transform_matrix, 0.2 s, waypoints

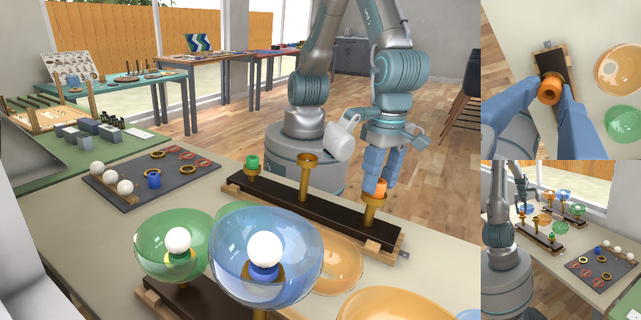R 223 464 155, 0 1 -100, 99 -12 0, 36. Base. Camera 737 805 484, -43 -79 -44, -88 47 1
matrix: 0.116 0.993 0.000 0.223 0.993 -0.116 0.006 0.464 0.006 -0.001 -1.000 0.155; gripper: 0.036
base: 0.000 0.000 0.000

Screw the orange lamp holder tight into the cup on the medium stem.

matrix: 0.112 0.994 0.002 0.223 0.994 -0.112 0.006 0.464 0.006 0.001 -1.000 0.155; gripper: 0.046
